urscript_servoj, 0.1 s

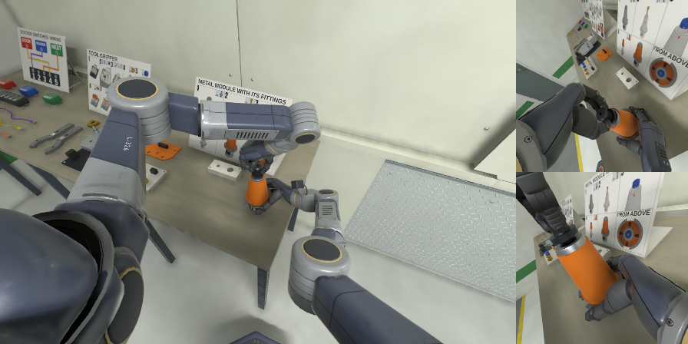R joints -45 61 104 34 -9 -64 -45, 520 207 65, -43 73 -53, 87 50 -1, 87, tips 16 -6 124, 22 99 124, 5 93 126, -12 91 122, -28 93 108. L joints 24 92 -101 81 70 -108 139, 522 206 212, 1 0 -100, -9 -100 0, 18, tips 15 -30 124, 24 -63 125, 6 -62 125, -10 -40 66, -22 -39 60. Torso joints 660. Base. Head 23 48. Camera 106 30 699, 62 26 -74, 39 -92 0
servoj([-0.7774, 1.0643, 1.8207, 0.5936, -0.1513, -1.1133, -0.7789]) # right
rq_move(23) # right
set_thumb([0.016, -0.006, 0.124]) # right
set_index([0.022, 0.099, 0.124]) # right
set_middle([0.005, 0.093, 0.126]) # right
set_ring([-0.012, 0.091, 0.122]) # right
set_little([-0.028, 0.093, 0.108]) # right
servoj([0.4248, 1.6051, -1.7556, 1.4148, 1.2160, -1.8903, 2.4295]) # left
rq_move(208) # left
set_thumb([0.015, -0.030, 0.124]) # left
set_index([0.024, -0.063, 0.125]) # left
set_middle([0.006, -0.062, 0.125]) # left
set_ring([-0.010, -0.040, 0.066]) # left
set_little([-0.022, -0.039, 0.060]) # left
set_torso([0.660])
set_base([0.000, 0.000, 0.0000])
set_head([0.3961, 0.8376])

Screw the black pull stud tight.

servoj([-0.7773, 1.0610, 1.8251, 0.5849, -0.1450, -1.1060, -0.7927]) # right
rq_move(64) # right
set_thumb([0.014, 0.036, 0.125]) # right
set_index([0.020, 0.064, 0.124]) # right
set_middle([0.007, 0.085, 0.125]) # right
set_ring([-0.013, 0.091, 0.122]) # right
servoj([0.3635, 1.6465, -1.8117, 1.2913, 1.3707, -1.9131, 2.5688]) # left
rq_move(217) # left
set_thumb([0.015, -0.032, 0.125]) # left
set_index([0.024, -0.060, 0.125]) # left
set_ring([-0.010, -0.040, 0.065]) # left
set_little([-0.021, -0.039, 0.060]) # left
set_torso([0.659])
set_base([0.000, 0.000, -0.0002])
